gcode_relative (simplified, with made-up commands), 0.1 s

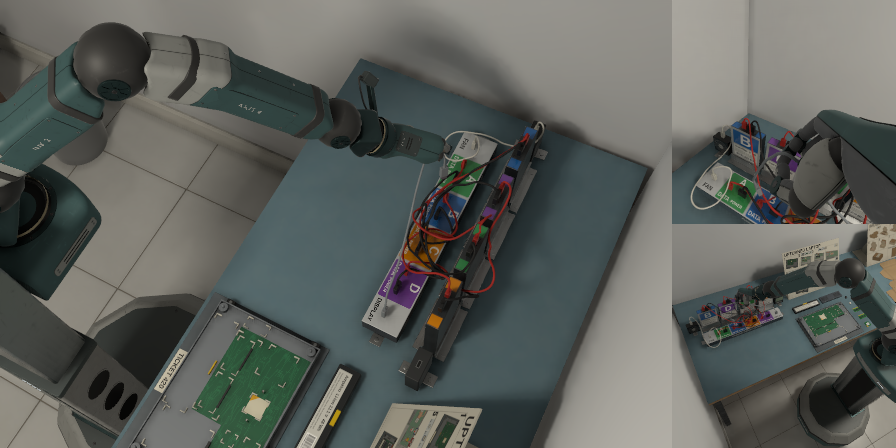R 503 -551 264, 50 2 -87, 4 -100 0, 0, tips 17 39 106, 20 48 107, 7 45 62. Base. Camera -184 -812 1431, 37 26 -89, 45 -89 -7

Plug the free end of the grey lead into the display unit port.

G91 G1 X-1.8 Y1.1 Z1.9 A-0.2 B0.0 C0.2 S0.0
